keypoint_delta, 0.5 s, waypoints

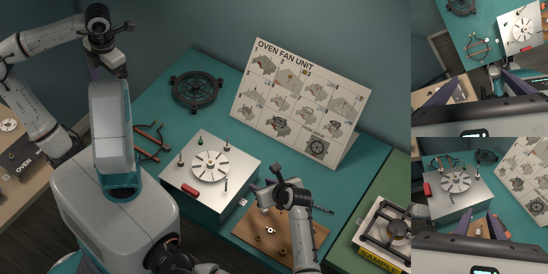R 174 1457 968, -27 72 64, 92 0 38, 43. L -260 1235 1145, 0 100 0, 69 0 -73, 128. Base. Camera 2419, 1 79 62, 100 -1 0

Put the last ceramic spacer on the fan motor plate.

R527567452490469522489469523 L500500500500501500500500500 B500500500
